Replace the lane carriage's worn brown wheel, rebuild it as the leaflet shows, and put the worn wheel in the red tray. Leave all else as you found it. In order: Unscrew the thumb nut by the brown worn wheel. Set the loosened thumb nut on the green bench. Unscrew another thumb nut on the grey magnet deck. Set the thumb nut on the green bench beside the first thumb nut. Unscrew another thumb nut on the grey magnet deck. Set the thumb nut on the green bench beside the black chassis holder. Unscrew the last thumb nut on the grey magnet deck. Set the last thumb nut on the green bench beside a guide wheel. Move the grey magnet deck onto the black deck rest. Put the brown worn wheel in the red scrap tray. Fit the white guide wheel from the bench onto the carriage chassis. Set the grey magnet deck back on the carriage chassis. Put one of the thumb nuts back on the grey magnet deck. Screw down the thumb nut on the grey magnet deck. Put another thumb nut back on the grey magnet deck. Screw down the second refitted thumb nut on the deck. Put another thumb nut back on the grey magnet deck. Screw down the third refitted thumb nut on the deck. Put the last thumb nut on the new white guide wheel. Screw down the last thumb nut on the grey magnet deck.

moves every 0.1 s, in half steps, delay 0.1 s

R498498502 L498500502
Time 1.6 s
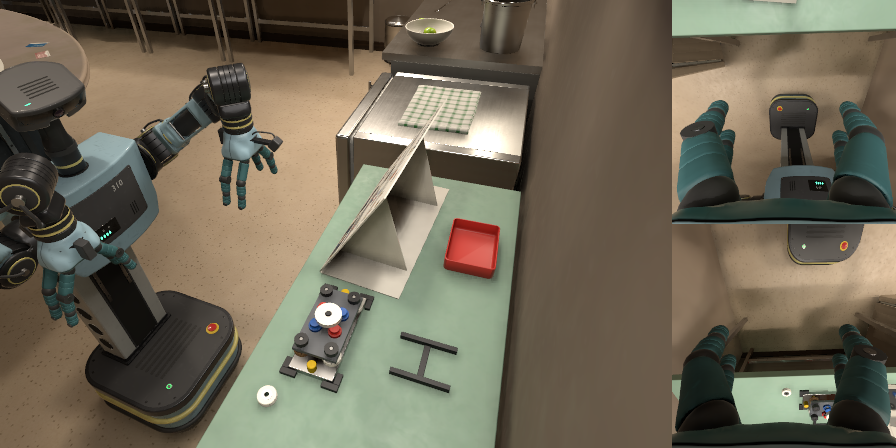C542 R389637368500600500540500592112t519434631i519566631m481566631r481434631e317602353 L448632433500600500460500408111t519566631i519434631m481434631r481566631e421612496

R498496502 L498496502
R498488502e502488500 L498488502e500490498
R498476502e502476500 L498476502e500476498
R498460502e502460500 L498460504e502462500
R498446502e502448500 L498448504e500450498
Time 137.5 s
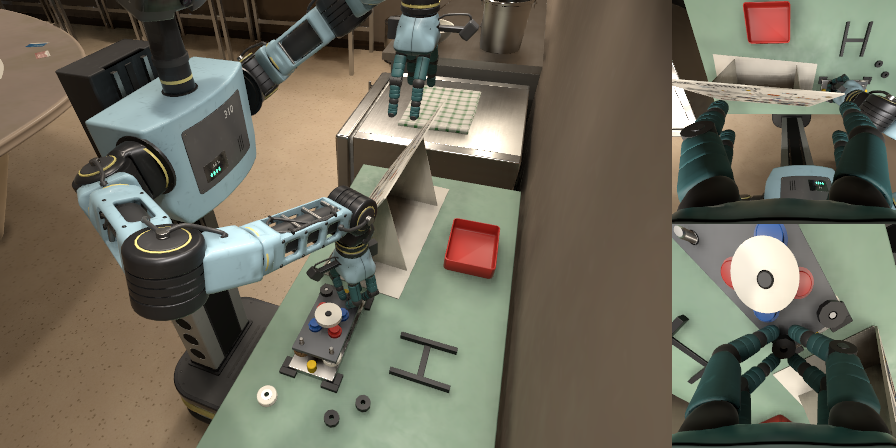C542 R501667383500600500466500594008t519488631i519512631m481512631r481488631e445591336 L531582426500600500463500407111t519566631i519434631m481434631r481566631e501561488

R498498502500652500500e504494504
R498498502502612500500
R498498500502566500500
hold
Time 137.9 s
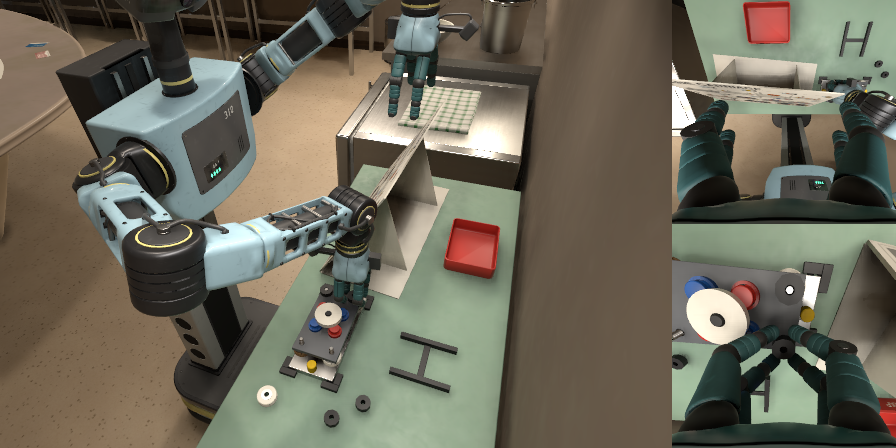C542 R501667384500600500538500592008t519488631i519512631m481512631r481488631e445590336 L531582426500600500463500407111t519566631i519434631m481434631r481566631e501561488

hold
hold
hold
R498500502498490500500t500504500i500496500m500495500r500506500
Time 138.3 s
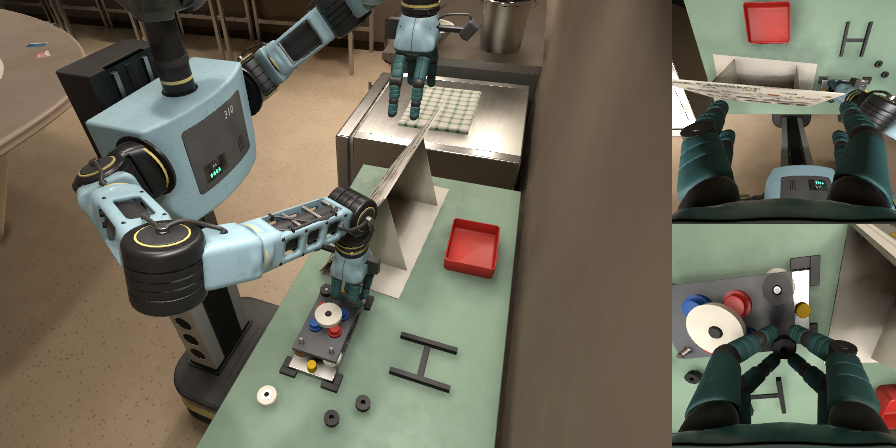C542 R501667383500600500545500589008t519488631i519512631m481512631r481488631e444590336 L531582426500600500463500407111t519566631i519434631m481434631r481566631e501561488

R498500502498472500500
R498500502498430500500i500496501m500495500r500506500
R498498502500388500500t500504500i500495500m500495499r500505499e504506502
R498498502500356500500t500504500i500495500r500504499
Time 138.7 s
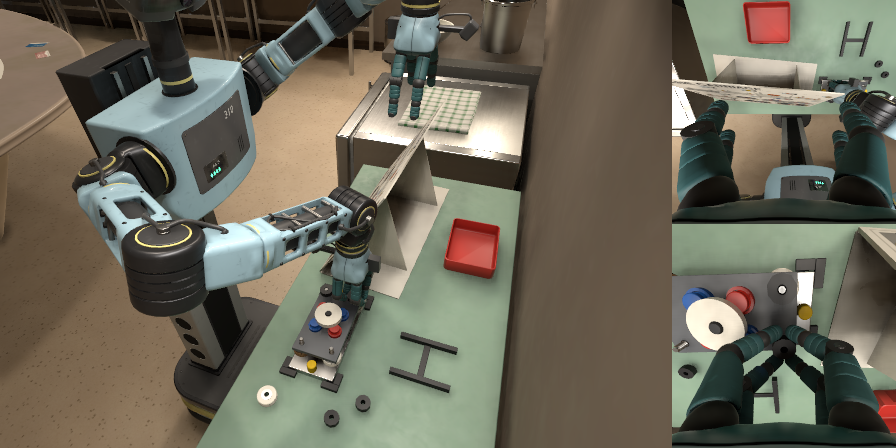C542 R501667383500600500527500596001t519492631i519509631m481508631r481492632e445591336 L531582426500600500463500407111t519566631i519434631m481434631r481566631e501561488

R498498502500340500500t500502500i500498499m500499499r500503499e502506500
R498498502500334500500t500503498i500492496m500492497r500510496
R498498502500332500500t500507496i500485492m500485493r500517492e504508502
R498500502500332500500t500511494i500480489m500481489r500522488
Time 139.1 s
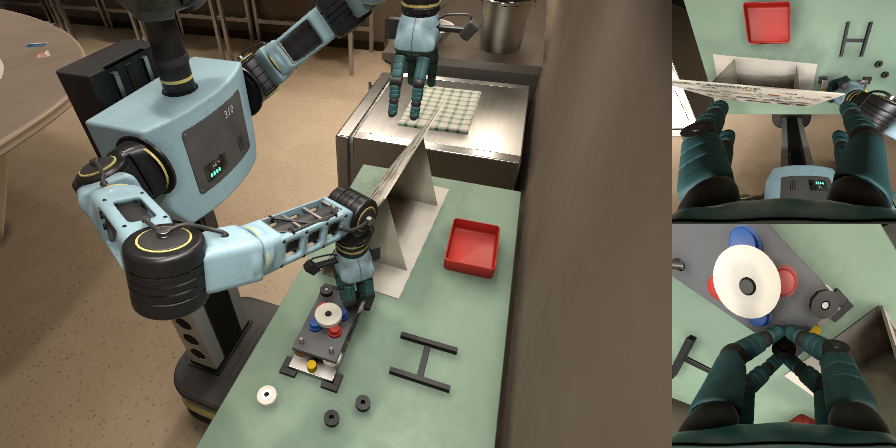C542 R501667383500600500447500585000t519494631i519507631m481506631r481493632e445592336 L531582426500600500463500407111t519566631i519434631m481434631r481566631e501561488

R498498502500340500500i500482490e502502502
R498498502500380500500i500482490m500482490
Rm500482490
hold
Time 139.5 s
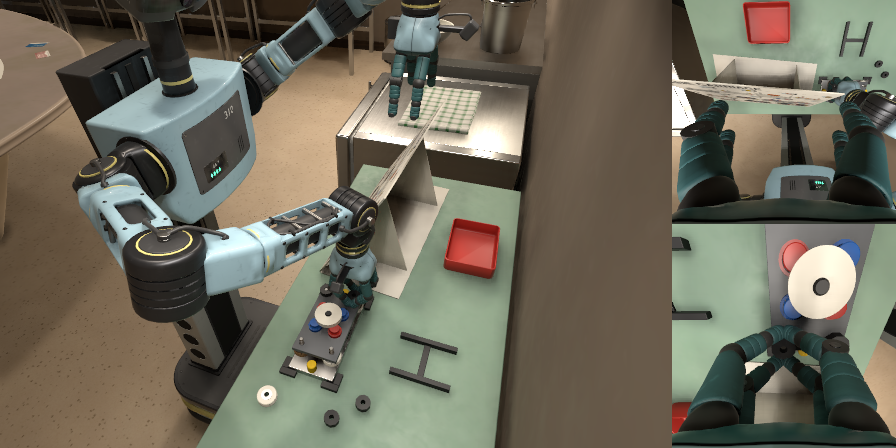C542 R501667383500600500403500524000t519495630i519505631m481504630r481494632e445593336 L531582426500600500463500407111t519566631i519434631m481434631r481566631e501561488

Rt500508496i500485492m500485492r500518490
Rt500506497i500487494m500487494r500516492
hold
Ri500488494m500488494r500515492
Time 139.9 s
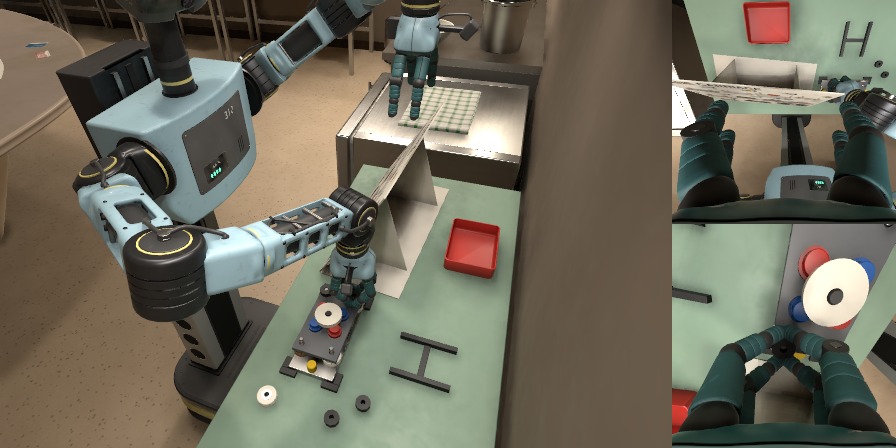C542 R501667384500600500401500516000t519494630i519506631m481505631r481494632e445592336 L531582426500600500463500407111t519566631i519434631m481434631r481566631e501561488

Rt500500499i500495496m500495496r500508495
R498494502500502500500t500490501i500508500m500509500r500493499
R498482502500522500500t500483501i500518500m500518500r500483499
R498470502500546500500t500484501i500519501m500518501r500483500
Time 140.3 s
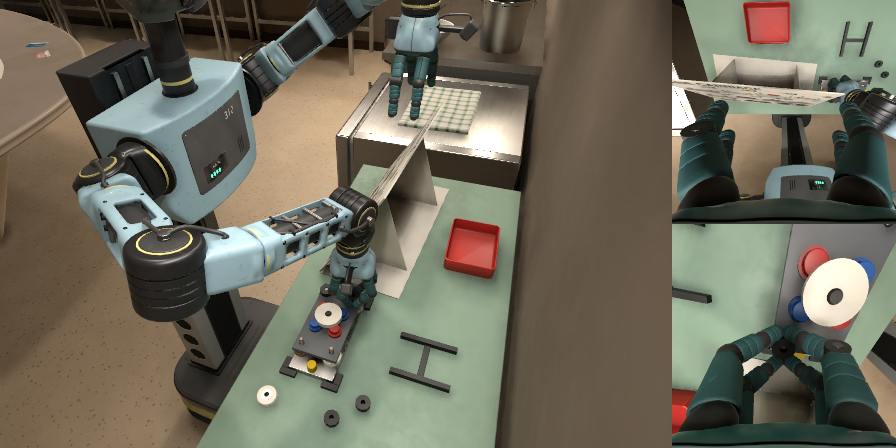C542 R501666384500600500402500518009t519486631i519511630m481511630r481489631e444592336 L531582426500600500463500407111t519566631i519434631m481434631r481566631e501561488

R498470500498576500500
R500476500498600500500i500507500
R498486500498618500500i500502500m500503500e502486504
R498492502500630500500e502486504
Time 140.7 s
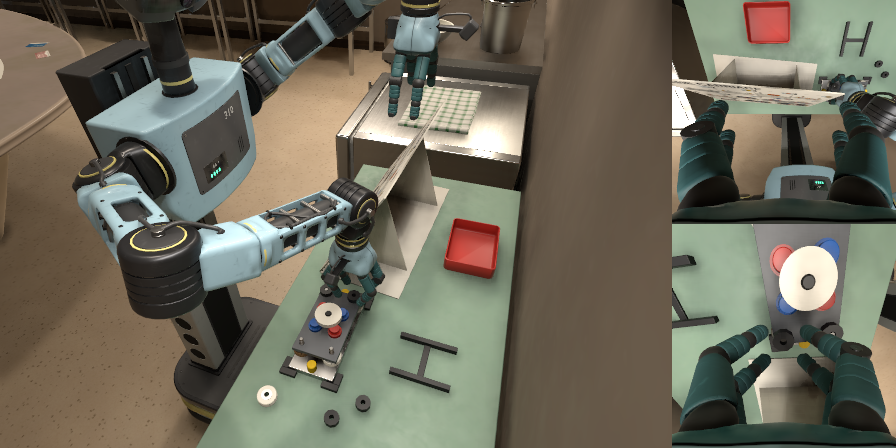C542 R501662383500600500420500560033t519476631i519525631m481524631r481476631e444591336 L531582426500600500463500407111t519566631i519434631m481434631r481566631e501561488

R498496502500636500500
R498496502500638500500
R498498502500638500500
R500498500500638498500e500490502
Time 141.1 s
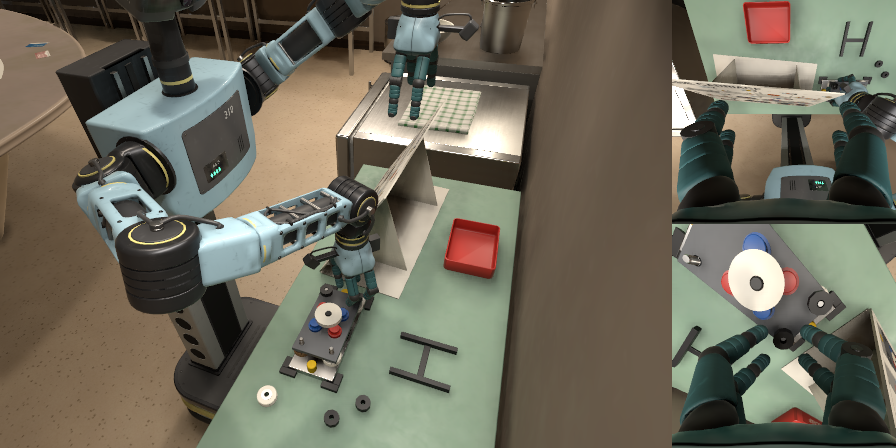C542 R501662384500600500479500598033t519476631i519525631m481525631r481476631e444589336 L531582426500600500463500407111t519566631i519434631m481434631r481566631e501561488

R504498494498634494500
R508498488496630490500
R513496484495626486500
R513498482493620486500e502484506
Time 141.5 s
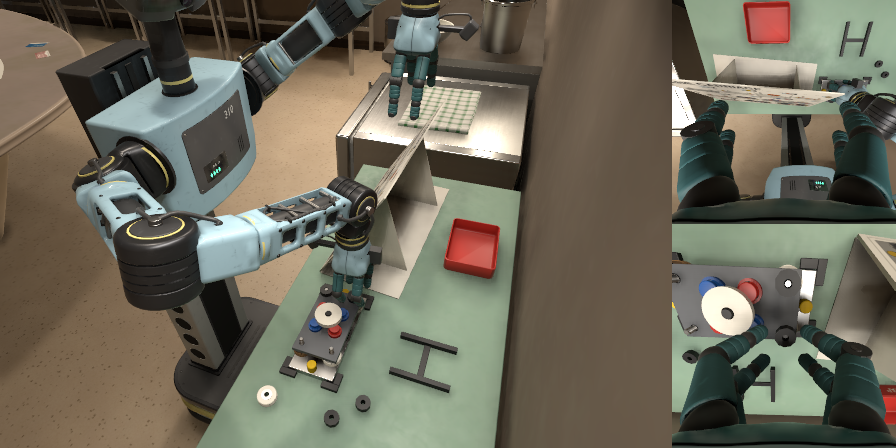C542 R503662382503600497547501588033t519476631i519525631m481525631r481476631e444587336 L531582426500600500463500407111t519566631i519434631m481434631r481566631e501561488

R508504486492600488500
R502514490494578492500
R498520494496558496500
R496526496498544498500
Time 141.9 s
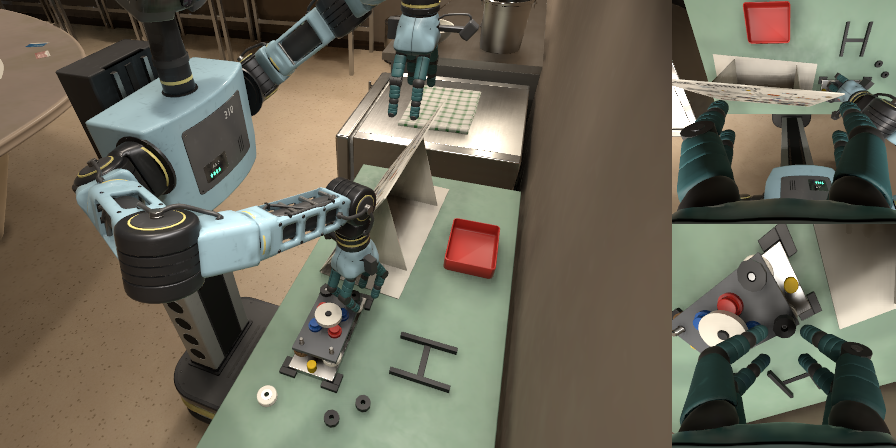C542 R504663380506600492583500556033t519476631i519525631m481525631r481476631e444586337 L531582426500600500463500407111t519566631i519434631m481434631r481566631e501561488

R496520498498530500500
hold
hold
hold
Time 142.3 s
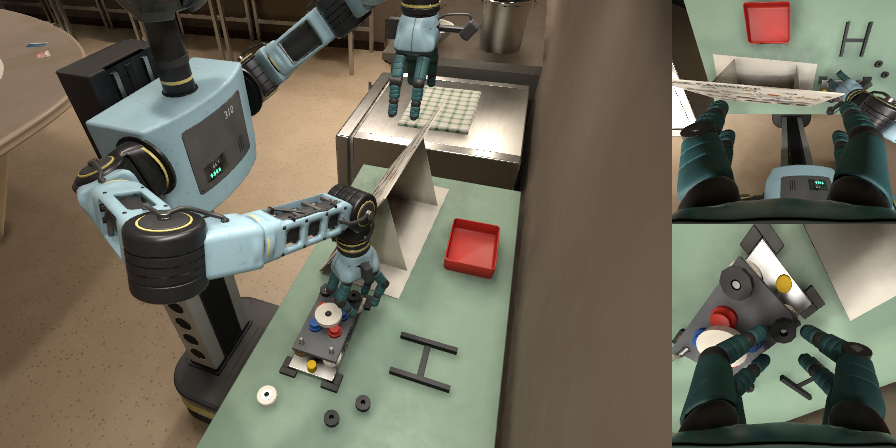C542 R504666379504599490589500545033t519476631i519525631m481525631r481476631e445587338 L531582426500600500463500407111t519566631i519434631m481434631r481566631e501561488

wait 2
Rt500510500i500489500m500489500r500510500
Rt500503500i500495499m500495499r500505499
Rt500503500i500496500m500496500r500504500
R498498502500492498500t500499500i500500499m500495500r500505500
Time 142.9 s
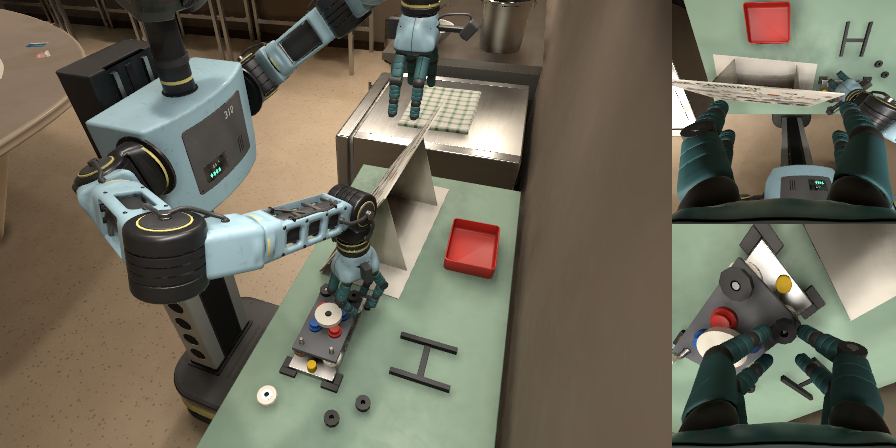C542 R503666379504599490589501545025t519480631i519521631m481519631r481481631e445587338 L531582426500600500463500407111t519566631i519434631m481434631r481566631e501561488

R502498506500454498500t500506498i500492498m500493498r500506498
R508498510500410500500t500510497i500485495m500486495r500513495e496502496
R509498514500374500500t500514495i500479492m500483492r500517492e496504496
R511498518500356500500r500514494e496510494
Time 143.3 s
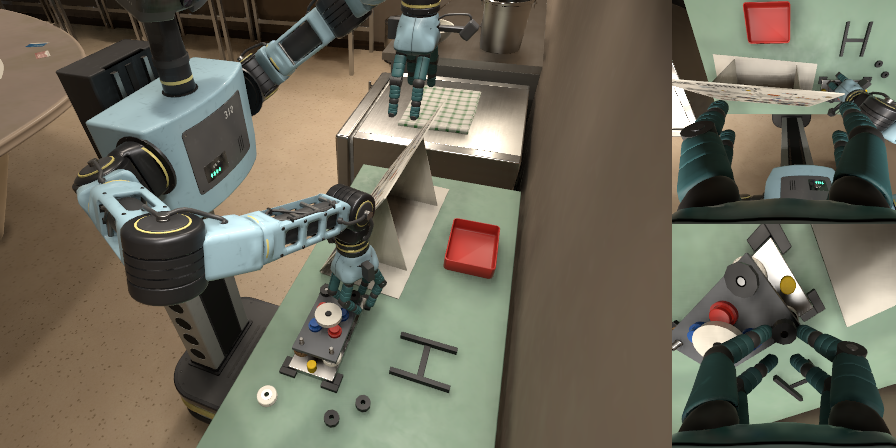C542 R504666380507599492574500567021t519482630i519519631m481510628r481489628e445587337 L531582426500600500463500407111t519566631i519434631m481434631r481566631e501561488

R507498520500348500500t500513495i500480492m500492496e494512492
R503498524500346500500m500493497e496514494
R497498524500344500500e496514494
R493498524500344500500e496514494
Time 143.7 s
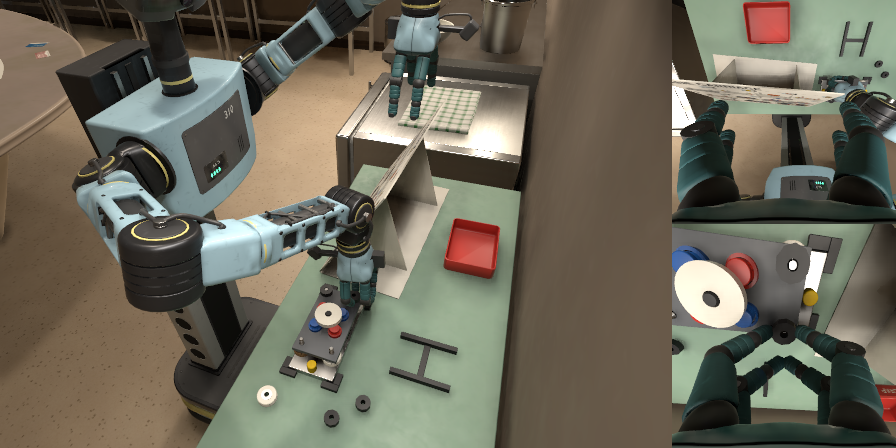C542 R506666383510599499505500600020t519482630i519518631m481506626r481494627e444589336 L531582426500600500463500407111t519566631i519434631m481434631r481566631e501561488

R489498522500344500500e498514496
R485498519500344500500e498514496
R481498517500344498500e500512498
R480498513500344500500
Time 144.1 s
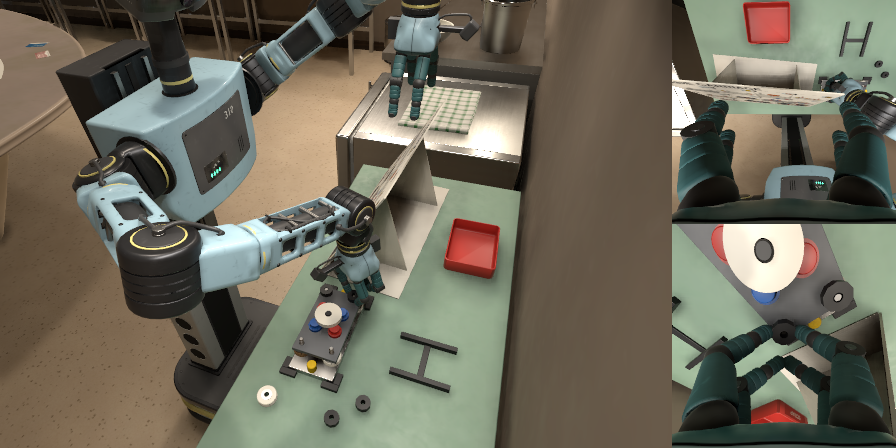C542 R504666386507600507430500571020t519482630i519518630m481506627r481494627e443591335 L531582426500600500463500407111t519566631i519434631m481434631r481566631e501561488

R478496509500344500500
R478494505500352500500
R482494503500390500500
hold
